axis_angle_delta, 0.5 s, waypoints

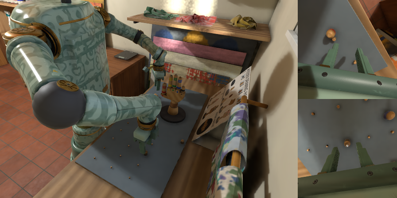R 405 -229 65, 0 0 -100, 30 95 0, 41. L 376 252 63, 0 1 -100, -38 92 1, 41. Base. Camera 483 -671 617, -14 81 -58, 98 19 4

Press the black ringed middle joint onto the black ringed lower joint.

right position: -0.1 -0.1 -3.7; rotation: -0.06 0.98 -0.17 0.5
left position: 0.0 0.0 0.0
base: 0.0 0.0 0.1
